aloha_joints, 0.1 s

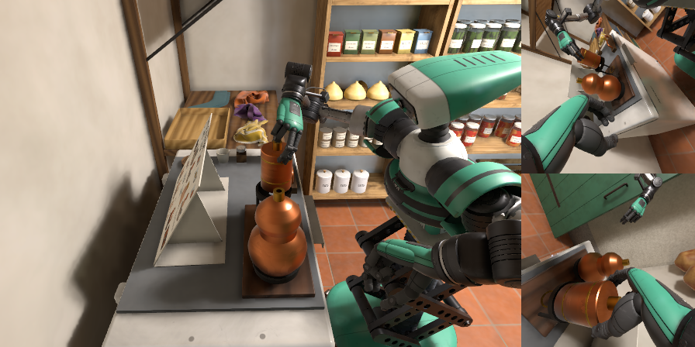R joints 97 46 -46 112 -83 83 146, 478 -76 1119, 47 3 -88, -5 100 0, 81, tips 14 -1 125, 24 95 126, 6 95 125, -11 43 56, -22 41 51. L joints 75 107 -37 110 136 -79 -78, 402 385 1092, 42 5 -91, -13 99 0, 22, tips 15 -28 124, 24 -65 125, 7 -65 125, -10 -40 66, -21 -39 60. Torso joints 179. Base. Camera 654 693 1564, -13 -82 -55, -99 16 0
[1.316, 1.863, -0.650, 1.922, 2.379, -1.377, -1.359, 0.22, 0.015, -0.028, 0.124, 0.024, -0.065, 0.125, 0.007, -0.065, 0.125, -0.010, -0.040, 0.066, -0.021, -0.039, 0.060, 1.686, 0.795, -0.811, 1.963, -1.450, 1.445, 2.542, 0.85, 0.014, -0.001, 0.125, 0.024, 0.095, 0.126, 0.006, 0.095, 0.125, -0.011, 0.043, 0.056, -0.022, 0.041, 0.051, 0.179, 0.000, 0.000, 0.000]

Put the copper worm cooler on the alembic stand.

[1.316, 1.864, -0.651, 1.922, 2.379, -1.377, -1.360, 0.22, 0.015, -0.028, 0.124, 0.024, -0.065, 0.125, 0.007, -0.065, 0.125, -0.010, -0.040, 0.065, -0.021, -0.039, 0.059, 1.687, 0.784, -0.818, 1.949, -1.458, 1.443, 2.537, 0.70, 0.014, 0.038, 0.122, 0.022, 0.074, 0.126, 0.006, 0.076, 0.124, -0.011, 0.043, 0.056, -0.021, 0.041, 0.051, 0.179, 0.000, 0.000, 0.000]
